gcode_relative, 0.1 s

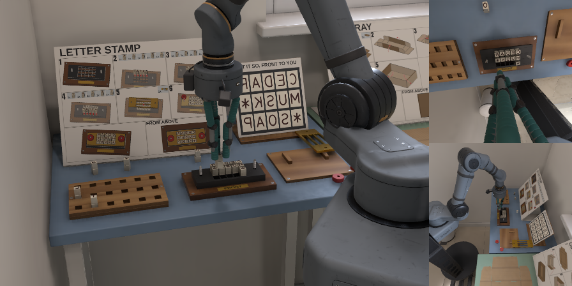R 472 -195 102, 1 -1 -100, -21 -98 1, 14. Base. Camera -56 813 658, 43 -80 -43, -89 -46 -2

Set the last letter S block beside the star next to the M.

G91 G1 X-6.6 Y-10.5 Z-7.2 A0.0 B0.1 C-1.7 S0.0
